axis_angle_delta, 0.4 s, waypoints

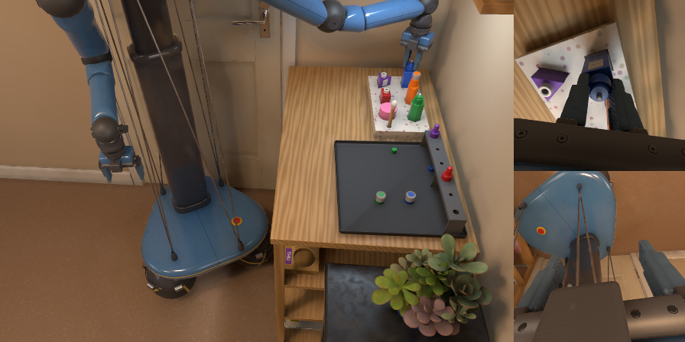R 147 -225 807, -14 2 -99, -35 -94 3, 94. L 202 821 944, 0 0 -100, 85 52 0, 27. Base. Camera 1224 -178 1821, -65 25 -72, 40 92 -5

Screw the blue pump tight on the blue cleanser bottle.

right position: 0.0 0.0 0.0
left position: 0.0 0.0 -0.1; rotation: 0.00 0.00 -1.00 30.2; gripper: 4.2
base: 0.0 0.0 0.0
